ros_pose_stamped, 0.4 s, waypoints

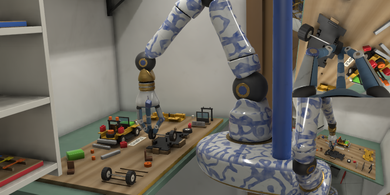R 419 42 86, 0 1 -100, 100 -1 0, 6, tips 0 -23 145, 5 1 146, -5 1 146. Base. Camera -203 1212 471, 46 -86 -20, -89 -46 -6
pose: {position: {x: 0.4195, y: 0.0422, z: 0.0858}, orientation: {x: -0.710, y: -0.704, z: -0.004, w: 0.006}}
gripper: {position: 0.0062}
thumb: {thumb_x: 0.0000, thumb_y: -0.0229, thumb_z: 0.1455}
index: {index_x: 0.0051, index_y: 0.0013, index_z: 0.1464}
middle: {middle_x: -0.0050, middle_y: 0.0013, middle_z: 0.1464}
base: {forward: 0.0000, left: 0.0000, turn_left: 0.000}

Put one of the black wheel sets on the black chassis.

pose: {position: {x: 0.4205, y: 0.0424, z: 0.0815}, orientation: {x: -0.710, y: -0.704, z: -0.001, w: 0.005}}
gripper: {position: 0.0195}
thumb: {thumb_x: 0.0000, thumb_y: -0.0038, thumb_z: 0.1361}
index: {index_x: -0.0219, index_y: -0.0126, index_z: 0.1240}
middle: {middle_x: 0.0214, middle_y: -0.0126, middle_z: 0.1240}
base: {forward: 0.0001, left: 0.0001, turn_left: 0.000}
